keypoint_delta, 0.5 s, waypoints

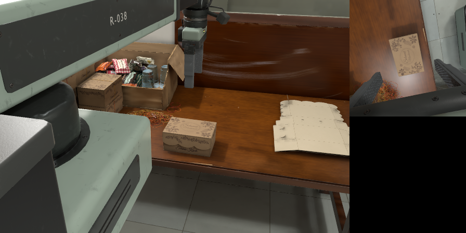R 55 351 942, 0 100 1, -25 1 -97, 110. Camera 592, 0 46 89, 100 0 0

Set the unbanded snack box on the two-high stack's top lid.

R500627500
